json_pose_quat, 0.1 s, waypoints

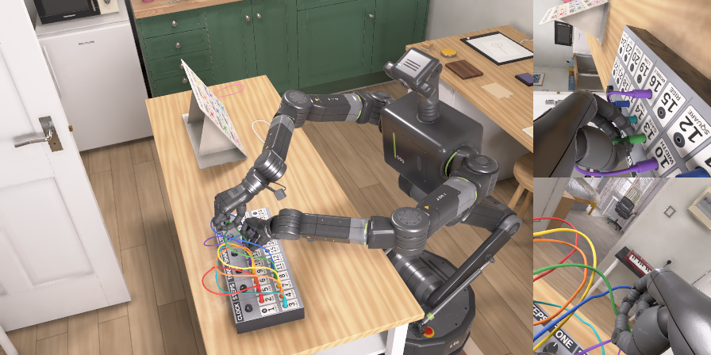R 750 -33 192, 34 0 -94, 94 -2 34, 0, tips 18 40 107, 19 52 108, 6 45 63, -10 43 56, -22 42 51. L 688 -29 88, 58 -17 -80, 28 96 0, 0, tips 13 -40 123, 26 -56 126, 5 -47 123, -10 -42 57, -21 -40 52. Base. Camera 1099 955 1213, -35 -70 -63, -87 49 -6
{"right": {"position": [0.750, -0.033, 0.192], "rotation": [0.121, 0.703, 0.690, 0.122], "gripper": 0.000, "thumb": [0.018, 0.040, 0.107], "index": [0.019, 0.052, 0.108], "middle": [0.006, 0.045, 0.063], "ring": [-0.010, 0.043, 0.056], "little": [-0.022, 0.042, 0.051]}, "left": {"position": [0.688, -0.029, 0.088], "rotation": [0.314, 0.134, 0.939, -0.046], "gripper": 0.000, "thumb": [0.013, -0.040, 0.123], "index": [0.026, -0.056, 0.126], "middle": [0.005, -0.047, 0.123], "ring": [-0.010, -0.042, 0.057], "little": [-0.021, -0.040, 0.052]}, "base": [0.000, 0.000, 0.000]}

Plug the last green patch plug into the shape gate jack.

{"right": {"position": [0.750, -0.033, 0.191], "gripper": 0.034, "thumb": [0.015, 0.013, 0.110], "index": [0.015, 0.083, 0.110], "middle": [0.006, 0.043, 0.075], "ring": [-0.010, 0.040, 0.063], "little": [-0.021, 0.039, 0.057]}, "left": {"position": [0.685, -0.027, 0.094], "rotation": [0.313, 0.135, 0.939, -0.043], "gripper": 0.027, "thumb": [0.015, -0.025, 0.124], "index": [0.024, -0.068, 0.125], "middle": [0.006, -0.070, 0.125], "ring": [-0.010, -0.041, 0.066], "little": [-0.021, -0.039, 0.057]}}
